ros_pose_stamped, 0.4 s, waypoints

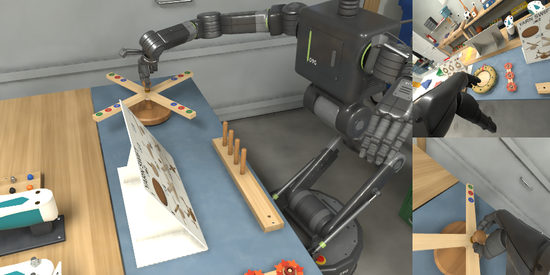R 548 -447 154, 1 -1 -100, -15 -99 1, 29, tips 16 25 124, 24 67 126, 6 69 125, -10 43 56, -22 42 51. L 363 464 384, 0 0 -100, -96 -29 0, 96, tips 15 12 123, 21 -106 124, 4 -106 125, -13 -107 122, -28 -104 102. Base. Camera 990 866 852, -39 -72 -58, -88 47 0
right_pose: {position: {x: 0.5482, y: -0.4474, z: 0.1541}, orientation: {x: 0.997, y: -0.075, z: 0.004, w: 0.004}}
right_gripper: {position: 0.0285}
right_thumb: {thumb_x: 0.0157, thumb_y: 0.0246, thumb_z: 0.1239}
right_index: {index_x: 0.0235, index_y: 0.0672, index_z: 0.1255}
right_middle: {middle_x: 0.0057, middle_y: 0.0690, middle_z: 0.1250}
right_ring: {ring_x: -0.0101, ring_y: 0.0432, ring_z: 0.0558}
right_little: {little_x: -0.0219, little_y: 0.0419, little_z: 0.0508}
left_pose: {position: {x: 0.3628, y: 0.4636, z: 0.3840}, orientation: {x: -0.804, y: 0.594, z: -0.002, w: 0.000}}
left_gripper: {position: 0.0960}
left_thumb: {thumb_x: 0.0151, thumb_y: 0.0120, thumb_z: 0.1231}
left_index: {index_x: 0.0211, index_y: -0.1057, index_z: 0.1242}
left_middle: {middle_x: 0.0040, middle_y: -0.1062, middle_z: 0.1253}
left_ring: {ring_x: -0.0125, ring_y: -0.1069, ring_z: 0.1216}
left_little: {little_x: -0.0281, little_y: -0.1044, little_z: 0.1022}
base: {forward: 0.0000, left: 0.0000, turn_left: 0.000}

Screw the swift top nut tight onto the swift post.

right_pose: {position: {x: 0.5465, y: -0.4462, z: 0.1547}, orientation: {x: 0.943, y: 0.332, z: -0.002, w: 0.000}}
right_gripper: {position: 0.0339}
right_thumb: {thumb_x: 0.0149, thumb_y: 0.0215, thumb_z: 0.1239}
right_index: {index_x: 0.0238, index_y: 0.0699, index_z: 0.1256}
right_middle: {middle_x: 0.0057, middle_y: 0.0726, middle_z: 0.1252}
right_ring: {ring_x: -0.0103, ring_y: 0.0435, ring_z: 0.0556}
right_little: {little_x: -0.0215, little_y: 0.0419, little_z: 0.0508}
left_pose: {position: {x: 0.3622, y: 0.4636, z: 0.3842}, orientation: {x: -0.804, y: 0.594, z: -0.002, w: 0.001}}
